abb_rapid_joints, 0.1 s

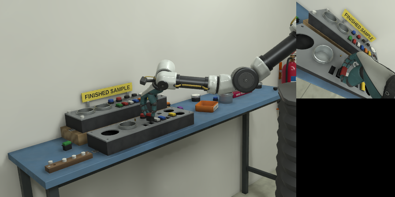R joints 46 -10 51 -34 -71 47, 663 -191 108, -1 0 -100, 79 -61 -1, 27, tips 15 27 124, 24 68 125, 7 69 125, -10 42 56, -22 41 51. Torso joints 442. Base. Camera 287 1195 535, 26 -94 -24, -97 -25 -6
MoveAbsJ [46.0,-10.4,50.9,-33.5,-71.1,47.1], vmax, fine, tool0;
g_MoveTo 26.8;
Set_thumb [14.7,26.7,123.9];
Set_index [24.2,67.9,125.3];
Set_middle [6.5,69.1,124.9];
Set_ring [-10.3,41.9,56.1];
Set_little [-21.9,41.5,50.9];
Set_torso [441.9];
Set_base [0.0,0.0,0.0];

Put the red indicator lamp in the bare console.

MoveAbsJ [45.4,-10.4,50.9,-34.0,-70.2,47.5], vmax, fine, tool0;
g_MoveTo 12.1;
Set_thumb [16.8,45.9,117.9];
Set_index [22.6,56.7,122.4];
Set_middle [6.0,58.2,121.1];
Set_ring [-10.1,41.7,56.3];
Set_little [-21.5,41.5,50.9];
Set_base [0.0,-0.1,0.0];
